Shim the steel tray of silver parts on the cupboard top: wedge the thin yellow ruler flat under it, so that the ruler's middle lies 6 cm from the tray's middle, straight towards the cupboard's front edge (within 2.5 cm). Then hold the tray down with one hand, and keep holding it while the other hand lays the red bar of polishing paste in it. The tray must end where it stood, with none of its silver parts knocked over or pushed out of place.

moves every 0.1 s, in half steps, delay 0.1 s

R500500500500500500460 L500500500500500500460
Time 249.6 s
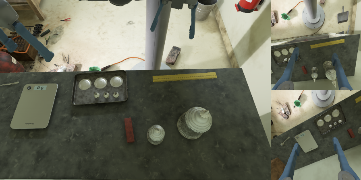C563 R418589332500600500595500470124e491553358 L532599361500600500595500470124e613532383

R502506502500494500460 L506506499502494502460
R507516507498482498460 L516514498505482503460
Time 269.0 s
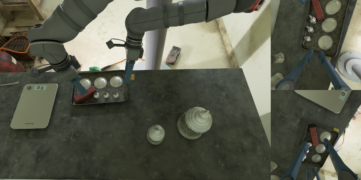C563 R440637330500600502445498584060e504537367 L487648341477588458488541591033e583573372

R516452556 L546414524
R512472539 L557430528
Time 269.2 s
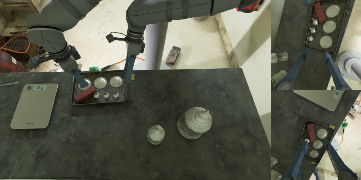C563 R442630336500600502445498583060e508531372 L490639343477588458488540591060e587566372

L559452530
R503496508 L541474520
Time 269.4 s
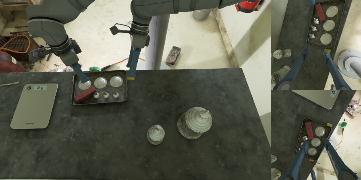C563 R442629338500600502445498584060e509530373 L495634346477588458488541591060e592562372

hold
hold
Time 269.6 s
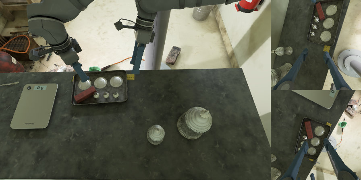C563 R442629338500600502445498584060e510529374 L498632347477588458488541591060e595561373

hold
hold
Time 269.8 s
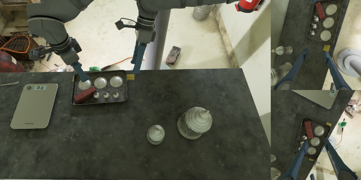C563 R442629338500600503445498584060e510529374 L498632347477588458488540591060e595561373

hold
hold
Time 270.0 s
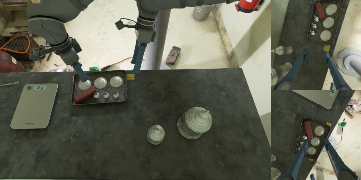C563 R442629338500600503445498584060e510529374 L498632347477588458488540591060e595561373

hold
hold
